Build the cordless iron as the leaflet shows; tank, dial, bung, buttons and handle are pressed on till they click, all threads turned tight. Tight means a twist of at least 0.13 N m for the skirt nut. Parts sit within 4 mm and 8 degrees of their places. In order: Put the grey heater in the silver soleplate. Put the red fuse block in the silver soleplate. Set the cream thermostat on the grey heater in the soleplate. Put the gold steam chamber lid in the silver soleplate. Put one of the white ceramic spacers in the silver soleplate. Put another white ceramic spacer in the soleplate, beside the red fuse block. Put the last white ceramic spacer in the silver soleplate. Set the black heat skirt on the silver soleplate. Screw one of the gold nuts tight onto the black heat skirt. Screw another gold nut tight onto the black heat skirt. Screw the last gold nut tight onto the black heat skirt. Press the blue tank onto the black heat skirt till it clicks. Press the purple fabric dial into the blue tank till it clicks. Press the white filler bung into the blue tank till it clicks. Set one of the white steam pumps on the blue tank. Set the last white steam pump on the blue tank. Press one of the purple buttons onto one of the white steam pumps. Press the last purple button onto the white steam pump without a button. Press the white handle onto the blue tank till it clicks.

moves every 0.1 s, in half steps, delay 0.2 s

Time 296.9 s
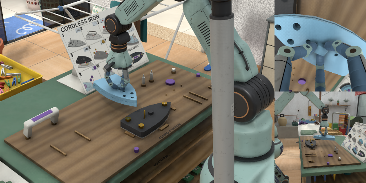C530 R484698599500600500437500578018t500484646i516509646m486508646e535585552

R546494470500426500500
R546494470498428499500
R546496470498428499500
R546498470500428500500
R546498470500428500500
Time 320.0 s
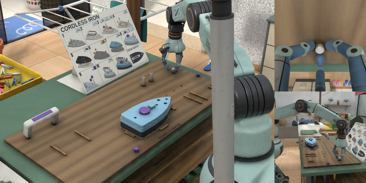C530 R540719678500600499468501595025t500479647i518510647m482510647e557628598

Rt500506500i495497500m505497500
Rt500506500i495497500m505497500
Rt500501500i497498500m501500500
Rt500505497i494497497m505497497
R500502500t500508495i490494494m510495494
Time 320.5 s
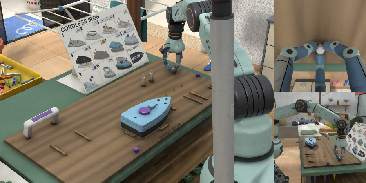C530 R540719678500600499468501595015t500485648i513508648m486508648e557628598

Rt500511494i487492491m513492492
hold
Ri488493493m512493493
hold
hold
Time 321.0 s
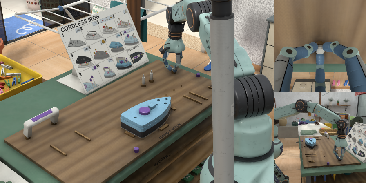C530 R540720678500600499468501595013t500486646i512507646m487507646e557628598

R499478497t500514492i483490489m518490489
R498454490t500517491i480488487m520488487
R494440464i479488486m521488486
R490442434501502498500
R485450415
R486462404
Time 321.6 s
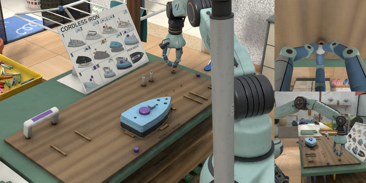C530 R540712675500600499468501595012t500487646i512507646m487507646e556619595

R486474399
R484482399
R483486396
R483490396497502501500
R483494396
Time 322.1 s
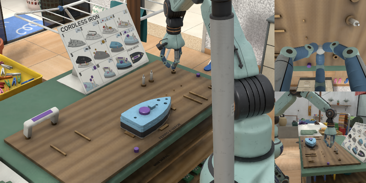C530 R536702649500600500469500595012t500487646i512507646m487507646e554594577

R483496396
R483500396
R483502396
R484506399
R484510403
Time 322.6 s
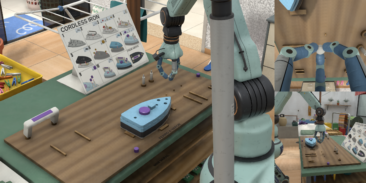C530 R531701621500600500470500595012t500487646i512507646m487507646e554580559

R488512420
R490512443
R495508472
hold
hold
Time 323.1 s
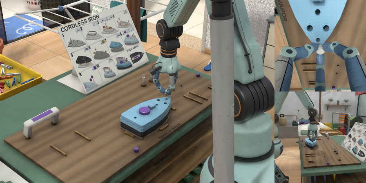C530 R528703597500600500470500595012t500487646i512507646m487507646e554574547

hold
R498504499502502501500
R499510497504502502500
R501514498
R500516500
